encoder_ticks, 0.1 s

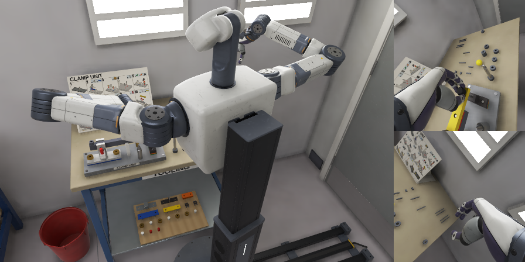R joints 74 93 -56 121 88 -70 20, 449 -402 386, 0 -1 -100, 99 17 0, 36, tips 15 21 124, 24 72 125, 6 72 125, -10 40 66, -22 39 59. L joints 98 47 -125 120 60 -25 29, 448 91 161, 1 -5 -100, -50 87 -4, 10, tips 14 -35 123, 26 -61 125, 5 -59 124, -10 -43 56, -22 -42 51. Torso joints 833. Base. Camera -554 495 1015, 64 -43 -63, -55 -84 2
2893,3110,1408,3424,3046,1252,2273,36,15,21,124,24,72,125,6,72,125,-10,40,66,-22,39,59,3157,2585,627,3414,2731,1769,2375,10,14,-35,123,26,-61,125,5,-59,124,-10,-43,56,-22,-42,51,833,0,0,2048

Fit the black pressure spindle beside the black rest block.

2893,3108,1409,3424,3044,1251,2275,36,15,21,124,24,72,125,7,72,125,-10,40,66,-21,39,59,3157,2586,625,3412,2732,1771,2371,0,16,-44,119,25,-55,123,5,-55,122,-10,-43,56,-21,-42,51,833,0,0,2048
